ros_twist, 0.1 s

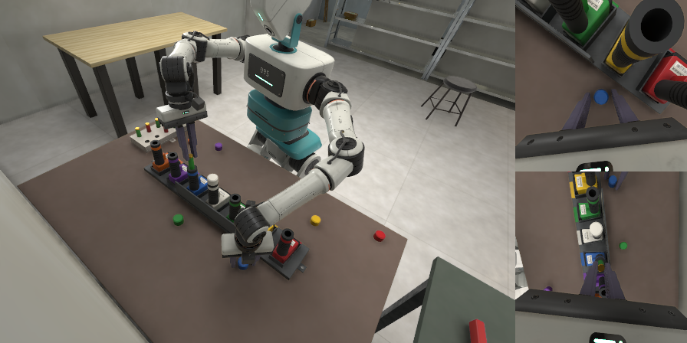R 525 105 209, 1 14 -99, 100 -2 1, 16. L 540 421 19, -7 -12 -99, -85 52 0, 50. Base. Camera 779 674 747, -50 -51 -70, -77 63 9

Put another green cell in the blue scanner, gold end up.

right_twist: {linear: {x: 0.001, y: 0.000, z: -0.145}, angular: {x: 0.00, y: 0.00, z: 0.00}}
right_gripper: {position: 0.000}
left_twist: {linear: {x: 0.000, y: 0.000, z: 0.000}, angular: {x: 0.00, y: 0.00, z: 0.00}}
left_gripper: {position: 0.050}
cmd_vel: {linear: {x: 0.000, y: 0.000}, angular: {z: 0.00}}
